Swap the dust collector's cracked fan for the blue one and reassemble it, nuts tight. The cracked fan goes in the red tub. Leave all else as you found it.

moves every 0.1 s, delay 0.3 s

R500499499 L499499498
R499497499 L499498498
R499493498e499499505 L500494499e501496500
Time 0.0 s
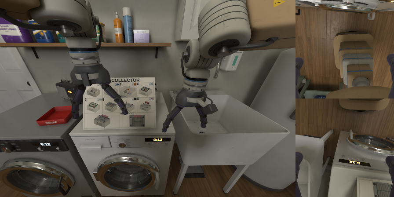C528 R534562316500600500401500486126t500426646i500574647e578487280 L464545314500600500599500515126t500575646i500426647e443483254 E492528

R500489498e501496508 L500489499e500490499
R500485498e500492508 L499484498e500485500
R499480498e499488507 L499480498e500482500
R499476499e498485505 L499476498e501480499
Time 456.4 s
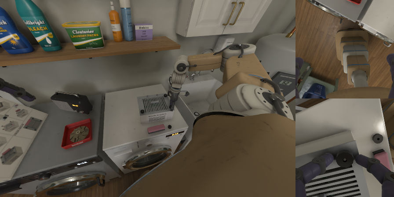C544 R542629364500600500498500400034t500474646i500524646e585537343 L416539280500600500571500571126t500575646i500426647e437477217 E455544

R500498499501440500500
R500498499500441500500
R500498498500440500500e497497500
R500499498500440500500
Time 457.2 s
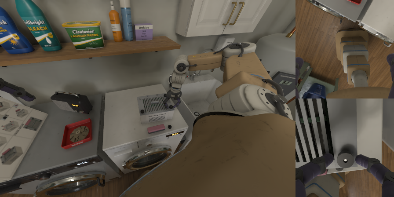C544 R542629364500600500598500519034t500474646i500524646e585536343 L416539280500600500571500571126t500575646i500426647e437477217 E455544

R501499499500488500500
R500498499
hold
hold
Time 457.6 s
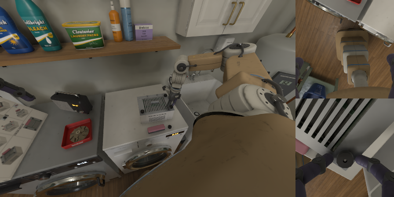C544 R542629364500600500567500575034t500474646i500524646e585537343 L416539280500600500571500571126t500575646i500426647e437477217 E455544

hold
R500498498t500504500i500496500
R500497498
Rt500504500
Rt500504500i500496500
Rt500504500i500496500
R500498498500504500500t500504500i500501500
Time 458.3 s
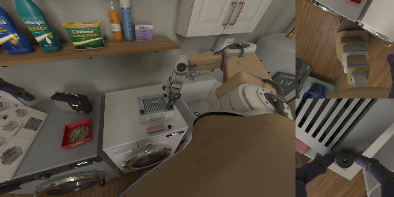C544 R542629364500600500567500574029t500477646i500522646e585537343 L416539280500600500571500571126t500575646i500426647e437477217 E455544

R500498498500525500500t500502499i500496499
R501499498500547500500t500507497i500488496
R501499498500557500500t500510496i500480493
R500498498500560500500t500511496i500482493
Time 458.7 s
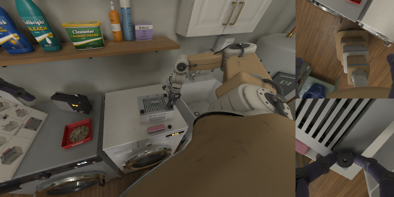C544 R542629364500600500572500569024t500480646i500521647e585537343 L416539280500600500571500571126t500575646i500426647e437477217 E455544

R500498498500560500500t500512496i500482493
R500498499500560500500
R500498498500560500500
R500498498500561500500e498498501 Le500502503
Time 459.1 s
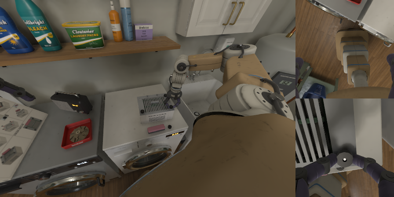C544 R542629364500600500600500493020t500482645i500518646e585538343 L416539280500600500571500571126t500575646i500426647e437477217 E455544

R500498498500560500500
R500498498500559500500
R500498498500559500500
R500498498500561500500
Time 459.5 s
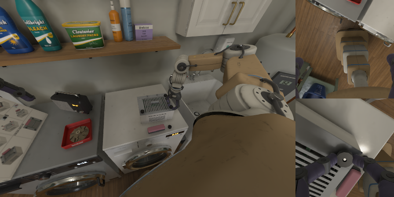C544 R542629364500600500556500417019t500482645i500518646e586538343 L416539280500600500571500571126t500575646i500426647e437477217 E455544

R500498498500561500500
R500498498500559500500
R500499498499560500500e496498502 Le500502503
R500498498499560500500
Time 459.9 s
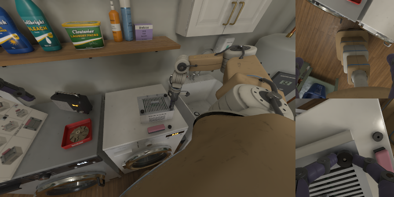C544 R542629364500600500470500404019t500482645i500518646e586538342 L416539280500600500571500571126t500575646i500426647e437477217 E455544

R500498498500561500500
R500499498500560500500
R500498498500559500500
R500498498500560500500
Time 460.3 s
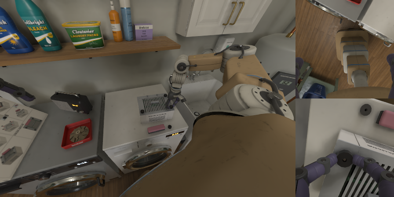C544 R542629364500600500407500464019t500482645i500518646e586538343 L416539280500600500571500571126t500575646i500426647e437477217 E455544

R500499498500560500500
R500498498500559500500e499499500
R500498498500559501500
R500499498500556501500
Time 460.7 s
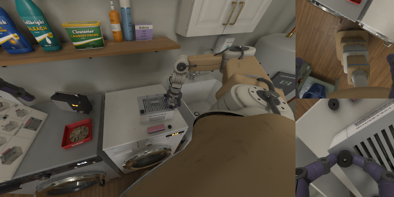C544 R542629364500600500413500550019t500482645i500518646e586539343 L416539280500600500571500571126t500575646i500426647e437477217 E455544

R500498498500535500500
hold
Rt500510497i500485495
Rt500506498i500491497
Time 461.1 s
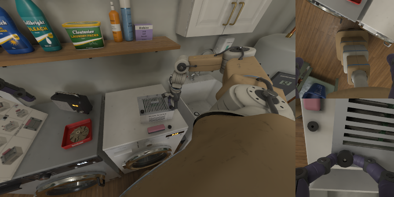C544 R542629364500600500478500598019t500482645i500518646e586539342 L416539280500600500571500571126t500575646i500426647e437477217 E455544

Rt500503499i500495499
Rt500501499i500498499
Rt500499500i500500499
R499499499500499500500t500497500i500502500
R499499499500494500500t500496500i500504500
R500498498501475500500
R501498498501455500500t500497500
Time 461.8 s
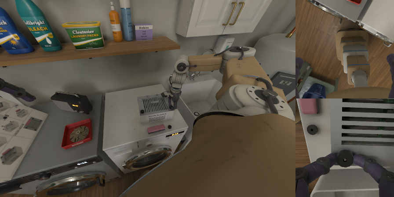C544 R542629364500600500482500598022t500481645i500520646e586539343 L416539280500600500571500571126t500575646i500426647e437477217 E455544

R500498498500445500500t500498500i500502500e498497501 Le500503503
R500498499500441500500t500498500
R500498499500440500500
R500499498500439500500i500501500
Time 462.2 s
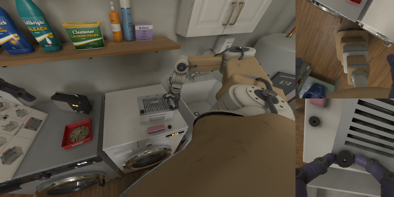C544 R542629364500600500448500586030t500477646i500523646e586540343 L416539280500600500571500571126t500575646i500426647e437477217 E455544

R500498498500439500500
R500498498501441500500
R500498499501441500500e497497502 Le501502503
R500498499500439500500
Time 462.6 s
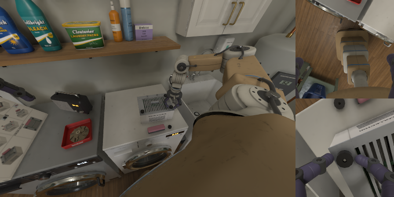C544 R542629364500600500401500514033t500475646i500524646e586539343 L416539280500600500571500571126t500575646i500426647e437477217 E455544

R500498499500440500500
R500499498501441500500
R500498498501440500500
R500498498501440499500
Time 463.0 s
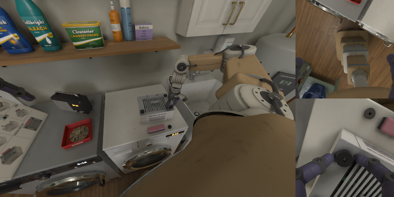C544 R542629364500600500428500431033t500475646i500525646e586538343 L416539280500600500571500571126t500575646i500426647e437477217 E455544

R500498498500440499500
R500498498500440500500e499496500
R500498499500440500500
R500499499500441500500
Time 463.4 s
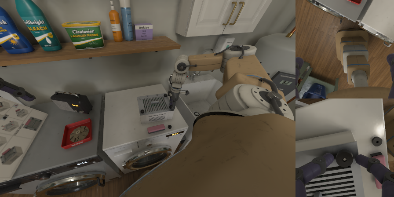C544 R542629364500600500507500400033t500475646i500525646e586538343 L416539280500600500571500571126t500575646i500426647e437477217 E455544

R500499498500441500500
R500498498501441501500
R500498498501440500500
R500498499500440500500
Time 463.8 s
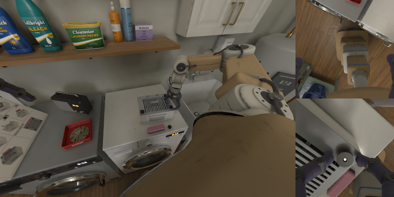C544 R542629364500600500583499444033t500475646i500525646e585538343 L416539280500600500571500571126t500575646i500426647e437477217 E455544

R500498499500441500500e497496501 Le500503503
R500498498500444500500
R500498498500465500500
hold
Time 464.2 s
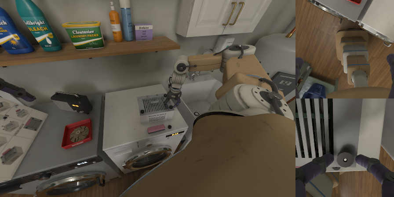C544 R542629364500600500596500529033t500475646i500525646e585538343 L416539280500600500571500571126t500575646i500426647e437477217 E455544

hold
hold
R501498499t500504500i500496500
hold
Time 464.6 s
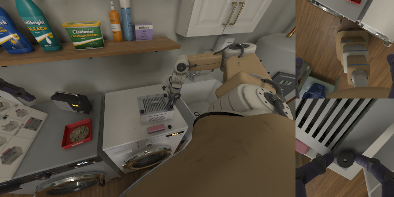C544 R542629364500600500567500574033t500475646i500525646e585537343 L416539280500600500571500571126t500575646i500426647e437477217 E455544

Ri500496500
Rt500504500i500496500
Rt500504500i500496500
R500498498501504500500i500496500
R501498498500524500500t500500501i500499500
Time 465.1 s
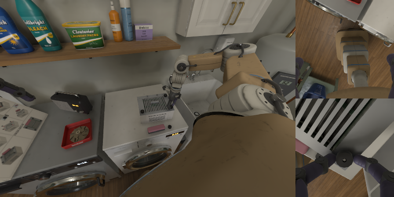C544 R542629364500600500568500574026t500479646i500521646e585537343 L416539280500600500571500571126t500575646i500426647e437477217 E455544

R501498499500547500500t500504498i500492497
R500498499500557500500t500510496i500485494
R500499499500559500500t500514494i500481492
R500498499500561500500i500483493
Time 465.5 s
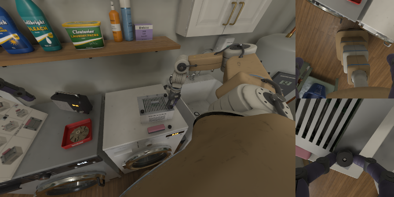C544 R542629364500600500584500555024t500479647i500520647e586537343 L416539280500600500571500571126t500575646i500426647e437477217 E455544

R500498499501560500500i500483493
R500498499501560500500e498498501 Le501502503
R500498499500561500500
R500498499500561500500
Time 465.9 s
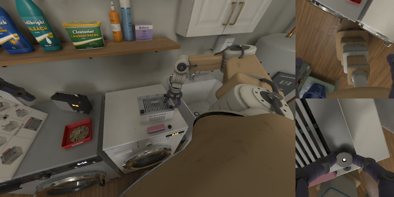C544 R542629364500600500595500470020t500481645i500518646e586538343 L416539280500600500571500571126t500575646i500426647e437477217 E455544

R500498499500561500500
R500498499500560500500
R501498499500561500500
R501498499500560500500
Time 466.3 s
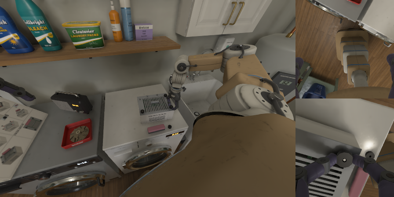C544 R542629364500600500536500407020t500481645i500518646e586538343 L416539280500600500571500571126t500575646i500426647e437477217 E455544

R501498499500560500500e499498501
R501498498500560500500
R500498498500560500500
R500498498500560500500
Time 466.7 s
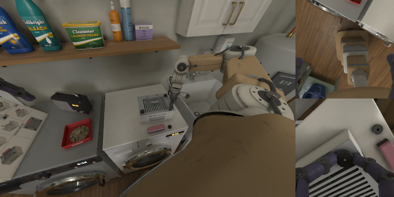C544 R542629364500600500449500414020t500481645i500518646e586539343 L416539280500600500571500571126t500575646i500426647e437477217 E455544

R501498498500559500500
R500498498500561500500
R500498498500561500500
R500498498500561500500e498498501 Le500503503
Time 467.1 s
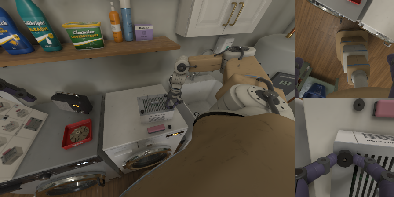C544 R542630364500600500401500485020t500482645i500518646e586539343 L416540280500600500571500571126t500575646i500426647e437477217 E455544

R500498498500560501500
R500498498500560501500
R500498498500556500500
R500498498500534500500
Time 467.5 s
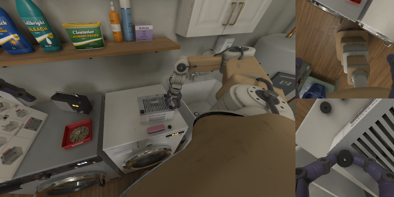C544 R542630364500600500427500568020t500481645i500518646e586539343 L416539280500600500571500571126t500575646i500426647e437477217 E455544

R500498499500514500500
hold
hold
R500498498500499500500t500509497i500486495
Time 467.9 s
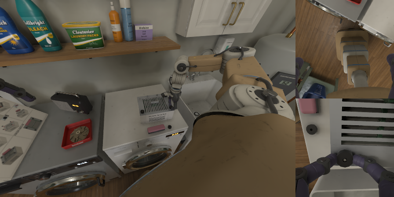C544 R542630364500600500483500599020t500481645i500518646e586540342 L416539280500600500571500571126t500575646i500426647e437477217 E455544

Rt500503499i500495499
R500498498500498500500t500499500i500501500
R500498498500494500500t500497500i500503500
R500498498500475500500t500496500i500504500
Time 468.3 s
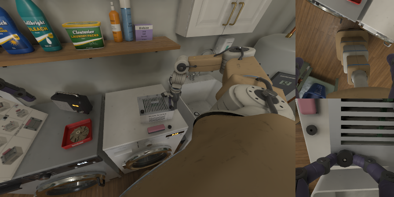C544 R542630364500600500483500599020t500481645i500518646e586540343 L416539280500600500571500571126t500575646i500426647e437477217 E455544

R500498499500455500500
R500498499500445500500
R500498499500441500500t500498500i500502500e499497502
R500498498501439500500
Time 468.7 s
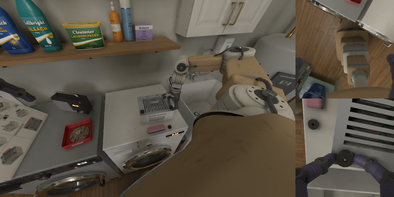C544 R542629364500600500458500591027t500478645i500522646e586540343 L416539280500600500571500571126t500575646i500426647e437477217 E455544

R500498498501440500500i500502500
R500499498500439500500
R500499499500440500500
R500498499500441500500
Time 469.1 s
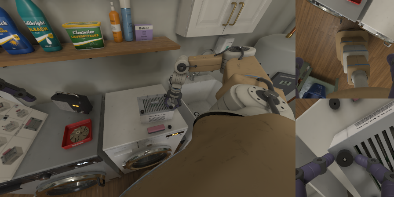C544 R542630364500600500403500526032t500475645i500524646e586539343 L416540280500600500571500571126t500575646i500426647e437477217 E455544

R500498498501441499500e497496502 Le500503503
R500498498501441500500
R500498499500439500500
R500498498500439500500
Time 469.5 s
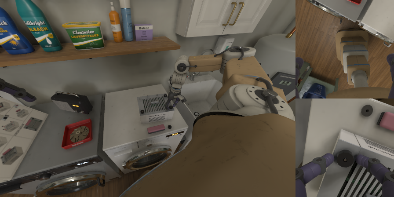C544 R542630364500600500419500441033t500475645i500525646e586540342 L416540280500600500571500571126t500575646i500426647e437477217 E455544

R500498498501439500500
R500498498501440500500
R500498499501441500500
R500498499500440500500e497497502 Le500503503
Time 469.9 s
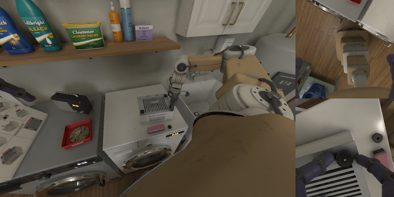C544 R542629364500600500496500400033t500475645i500525646e586538343 L416539280500600500571500571126t500575646i500426647e437477217 E455544

R500499498500439499500
R500498498501441500500
R501498498501441500500
R501498499500441500500
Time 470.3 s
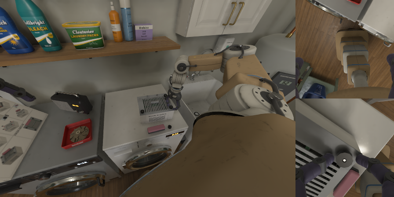C544 R542629364500600500576500435033t500475645i500525646e586538343 L416539280500600500571500571126t500575646i500426647e437477217 E455544

R500498499500440500500
R499498498500440500500e498497501
R500499498501444500500
R500498499501466500500
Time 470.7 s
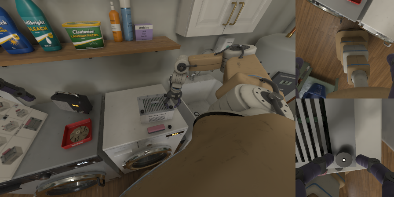C544 R542629364500600500598500518033t500475645i500525646e586538343 L416539280500600500571500571126t500575646i500426647e437477217 E455544

R501498498500488500500
R500498498
hold
Rt500504500i500496500
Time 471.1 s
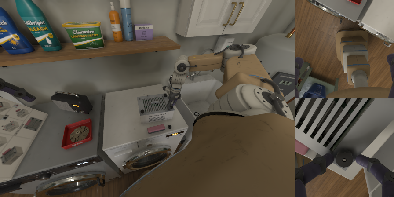C544 R542629364500600500568500573033t500475645i500525646e586538343 L416539280500600500571500571126t500575646i500426647e437477217 E455544

R499498499
Ri500496500
Rt500504500i500496500
Ri500496500
Rt500499500i500496500
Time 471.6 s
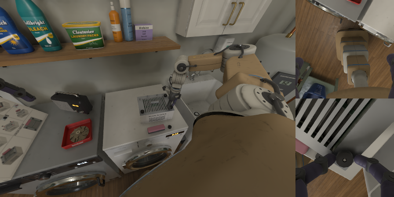C544 R542629364500600500567500574027t500478646i500522646e585538343 L416539280500600500571500571126t500575646i500426647e437477217 E455544

R500498499500504500500t500506498i500491497
R500498499500524500500t500520491i500471486
R500498498500546500500t500532484i500458474
R500498498500556500500t500527487i500463479
R500498497500558500500t500529485i500460476e499499500
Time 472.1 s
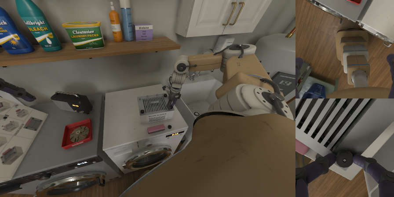C544 R542629364500600500569500572024t500479646i500519647e585538343 L416539280500600500571500571126t500575646i500426647e437477217 E455544

R501498497500559500500t500531482i500456471
R500498497500559500500t500532481i500454468
R500498496500558500500i500455469
R499497496500559500500t500531482
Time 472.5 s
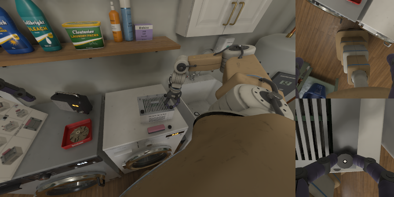C544 R542630364500600500600500505019t500482645i500518646e585538343 L416540280500600500571500571126t500575646i500426647e437477217 E455544

R498497496499559500500
R498497496499559501500e498498501 Le501503504
R497497497500559501500e499497500
R497497497500558500500
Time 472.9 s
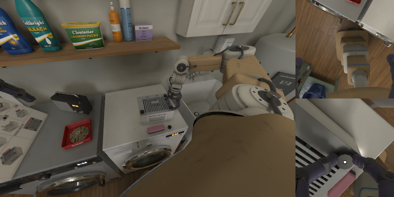C544 R542630364500600500568500426018t500483644i500517645e585539342 L415540280500600500571500571126t500575646i500426647e436477216 E455544

R496497498500558500500
R496498499500558501500
R497497499501559501500
R497497500501558500500
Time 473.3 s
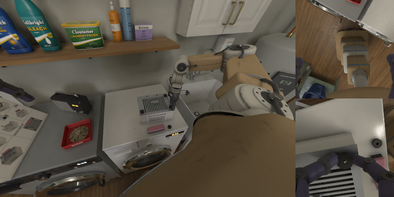C544 R542629364500600500486500401018t500483644i500517645e585538343 L415539280500600500571500571126t500575646i500426647e436477217 E455544

R497498501500558500500
R497497501500558501500
R498497502501558501500e499497501 Le501501501
R499498502501559500500
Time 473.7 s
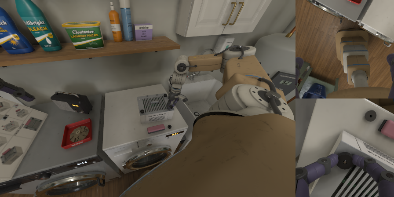C544 R542629363501600500415500448018t500483644i500517645e585539343 L415539280500600500571500571126t500575646i500426647e436477217 E455544

R499497502501559500500
R500497501501555500500
R501498501501535500500
hold
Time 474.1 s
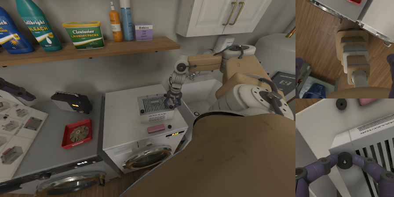C544 R542629364500600499405500531018t500483644i500517645e585538343 L416539280500600500571500571126t500575646i500426647e437477217 E455544

R502497501500502500500
hold
R502498501
Rt500524488i500464479
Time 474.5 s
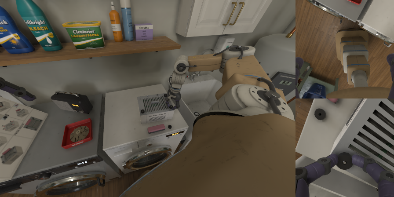C544 R542629364500600500433500575017t500483644i500517645e586539343 L416539280500600500571500571126t500575646i500426647e438477217 E455544

Rt500509497i500486495
Rt500499500i500501500
Rt500497500i500503500
R502498500t500496500i500504500
Rt500493500i500506500
Rt500492501i500507501
